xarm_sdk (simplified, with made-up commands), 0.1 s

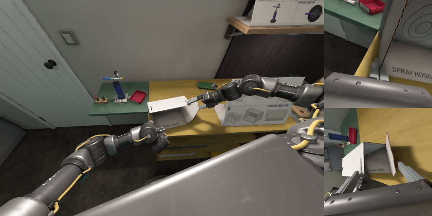R 463 -363 961, 40 56 -73, -8 -77 -63, 109. L 464 -93 837, 77 -7 -64, -9 -100 1, 1. Base. Camera 119 -26 1476, 59 -21 -78, -33 -94 0
right.set_servo_cartesian([463.4, -362.6, 960.5, -138.9, -15.3, -18.9])
right.set_gripper_position(844)
left.set_servo_cartesian([463.7, -93.2, 837.1, 179.5, -50.4, -4.7])
left.set_gripper_position(7)
base.move(0.0, 0.0, 0.0)

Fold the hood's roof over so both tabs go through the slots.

right.set_servo_cartesian([468.1, -334.5, 961.5, -140.9, -15.8, -18.3])
left.set_servo_cartesian([465.4, -92.2, 831.3, 179.5, -49.8, -4.0])
left.set_gripper_position(1)
